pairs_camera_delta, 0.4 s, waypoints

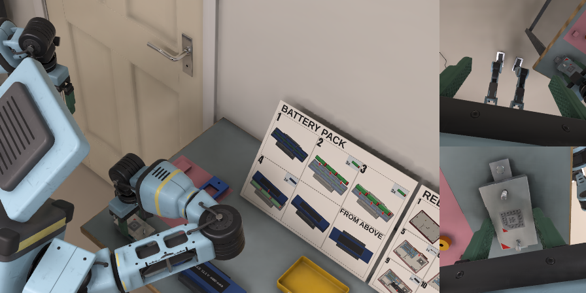R -227 204 1934, -2 68 73, -67 53 -52, 55. L -427 -112 1853, -2 68 73, 91 32 -27, 110. Base. Camera 2437, 2 -68 -73

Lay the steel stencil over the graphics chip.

R: position x=+0 y=+0 z=+0 grip=+17 | L: position x=+0 y=+0 z=+0 | base forward=-1 left=+0 turn_left=+0.0
